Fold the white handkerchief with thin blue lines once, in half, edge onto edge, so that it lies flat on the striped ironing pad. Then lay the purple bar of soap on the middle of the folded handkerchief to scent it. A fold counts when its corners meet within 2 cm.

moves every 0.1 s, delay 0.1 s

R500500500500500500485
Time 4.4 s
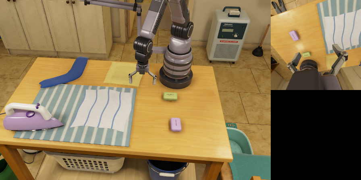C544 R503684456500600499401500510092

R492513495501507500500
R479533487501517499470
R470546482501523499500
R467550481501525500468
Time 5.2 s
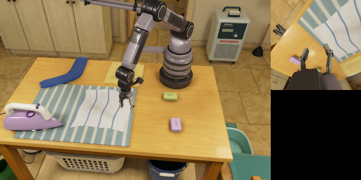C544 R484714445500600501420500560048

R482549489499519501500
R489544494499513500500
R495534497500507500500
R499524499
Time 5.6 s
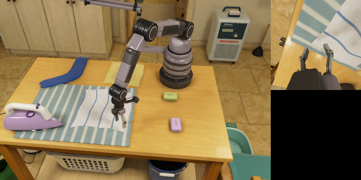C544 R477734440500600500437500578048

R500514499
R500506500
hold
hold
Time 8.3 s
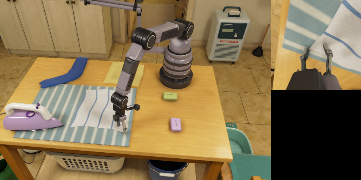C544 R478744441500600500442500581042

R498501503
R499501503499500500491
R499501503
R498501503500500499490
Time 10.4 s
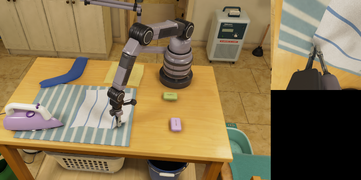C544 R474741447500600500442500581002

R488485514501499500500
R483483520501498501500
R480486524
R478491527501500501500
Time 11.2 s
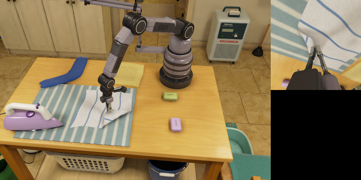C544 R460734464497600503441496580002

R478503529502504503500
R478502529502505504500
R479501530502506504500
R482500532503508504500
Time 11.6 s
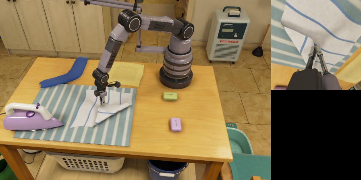C544 R451735477493600506446491583002

R486499534503510504500
R492499535504512503500
R498499535504515502500
R505500533504517501500
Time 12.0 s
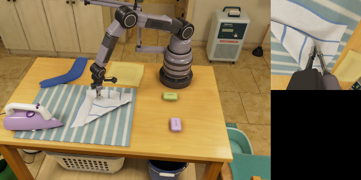C544 R445735491489599512459485590002

R511500530503518500500
R517500523502519499500
R521500516501519499500
R522500509499519500500
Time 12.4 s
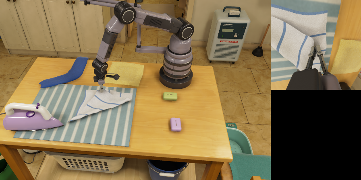C544 R449735503493598518483481597002

R522500504498519500500
R522500501497519500500
R522499499496518500500
R521499498496518500500
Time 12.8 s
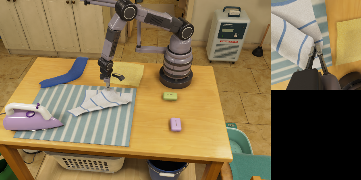C544 R459735506498599517511483598002

R521500497496519501500
R520500497496519501500
R520500497496518500500
R519502496496518500500
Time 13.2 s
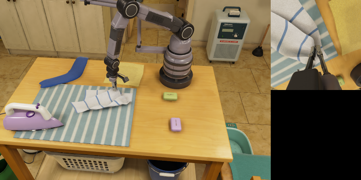C544 R467735505501599511537490592002

R518504495496519501500
R517507494496519501500
R517509494497518501500
R514510494498515501500
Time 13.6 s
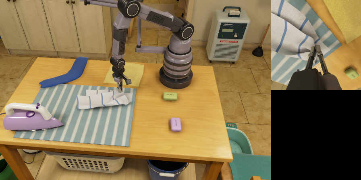C544 R475737503502600504561495579002

R511510495498512501500
R506506497499507501500
R503502499
hold
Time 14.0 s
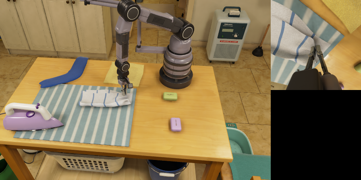C544 R480740501501600501574498567002

hold
hold
hold
R502500498
R504500497
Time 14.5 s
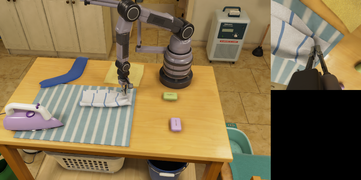C544 R480740500501600501575498567002

R504500498
hold
hold
hold
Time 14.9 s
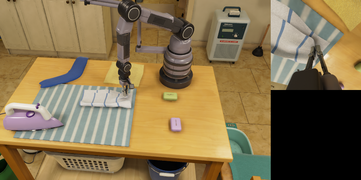C544 R481740500501600501574498567002

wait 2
R501500499
R502501498
hold
R501501500499500500512
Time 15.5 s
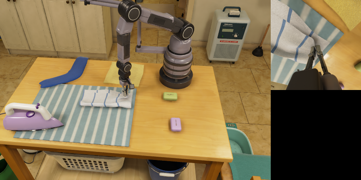C544 R482740499501600501574498567002

R503501502499501500500
R505501504499502500525
R507502506
R506502506499502500500
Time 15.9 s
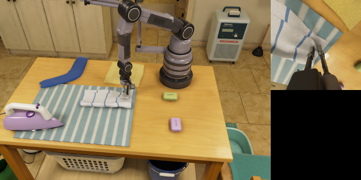C544 R483741500501600501575499566013

R506501506
R506499506
R508498506
R509499507
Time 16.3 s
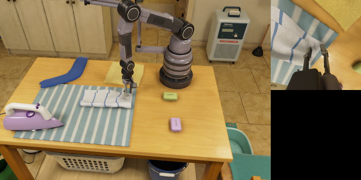C544 R486741502500600500576500565027

R509502508
R510505509
R509506508
R508505507
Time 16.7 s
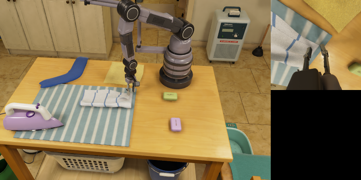C544 R490742506501600500577500564027

R506503505
R504500503500500501504
R502492502
R502482501500500500515
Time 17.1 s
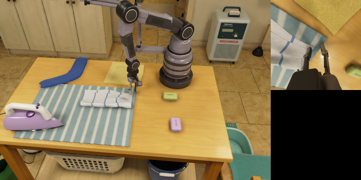C544 R492743508500600500576500564027

R502474501
R501471501500500500522
R501476502
R502484502
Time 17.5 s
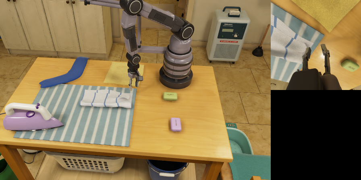C544 R493734509500600500576500564037

hold
R500498500
hold
hold
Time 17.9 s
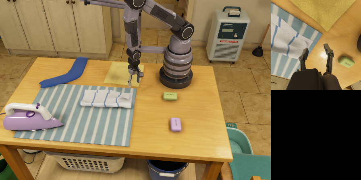C544 R494729509500600500576500564049

R489505490500500500487
R479509480500500500485
R479513479
R484514484
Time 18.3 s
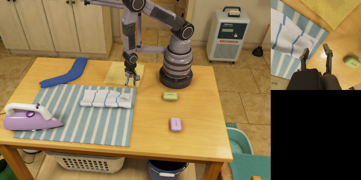C544 R488732504500600500576500564042

R491514491
R496513496
R498508499
hold
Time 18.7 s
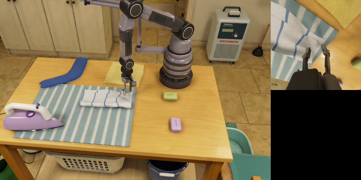C544 R485738500500600500577500564034

R500500500
hold
R500501500
R500505500
R500509500
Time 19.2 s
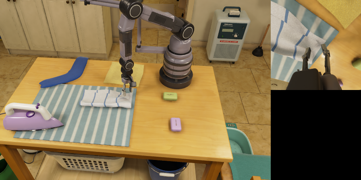C544 R484738500500600500576500564034

R500512500
R500512499500500500484
R499507499
R499502499
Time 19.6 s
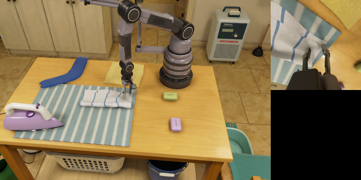C544 R484742500500600500576500564034

R499500499
hold
hold
R500500500500500500491
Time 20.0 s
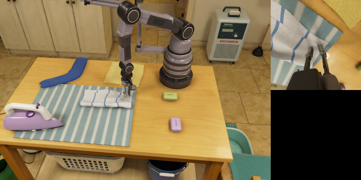C544 R484743500500600500576500564018

R500500500500500500491
R500500500500500500491
R500500500500500500494
hold
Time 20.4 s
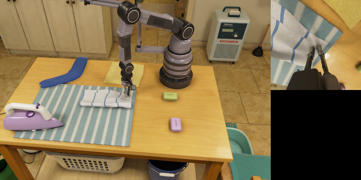C544 R484743500500600500577500564009

hold
R500500500500500500495
hold
hold
